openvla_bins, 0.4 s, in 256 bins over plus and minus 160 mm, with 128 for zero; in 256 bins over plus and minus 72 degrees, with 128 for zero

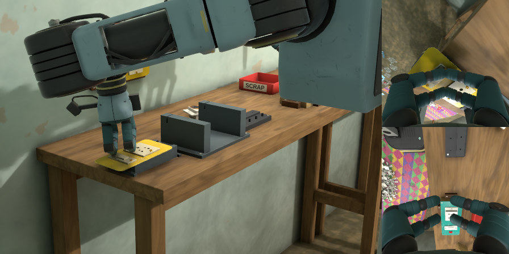R 264 -177 1501, 0 95 31, -79 -19 59, 14, tips 19 -15 109, 19 15 109, -19 15 109, -19 -15 110. L -132 58 1148, 14 94 31, -4 -30 95, 0, tips 19 6 109, 19 -6 109, -19 -5 108, -19 5 108. Base. Camera 434, 0 -95 -31

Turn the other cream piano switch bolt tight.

128 128 128 128 128 128 31 128 128 128 128 128 128 128 128 128 128 128 128 121 132 118 132 208 155 0 128 128 128 128 128 128 128 128 128 128 128 128 128 128 128
